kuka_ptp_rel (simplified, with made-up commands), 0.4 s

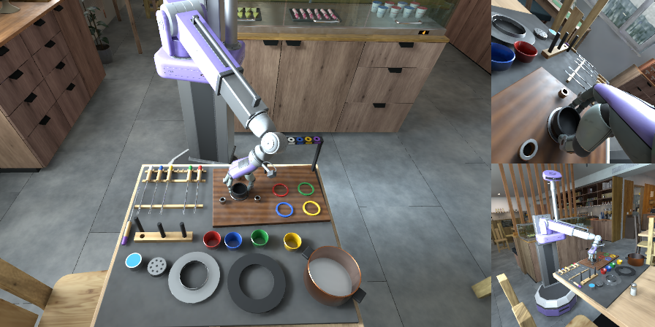R joints -45 72 152 -31 -92 125, 516 327 59, 0 0 -100, 26 -96 0, 48, tips 15 14 122, 24 78 123, 6 77 123, -8 28 64, -17 31 56. Torso joints 697. Base. Camera 1129 448 841, -68 -11 -72, -19 98 3

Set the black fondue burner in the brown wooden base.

PTP_REL {A1 -0.04, A2 -0.79, A3 3.3, A4 0.02, A5 0.65, A6 0.44}
GRIP(33.3)
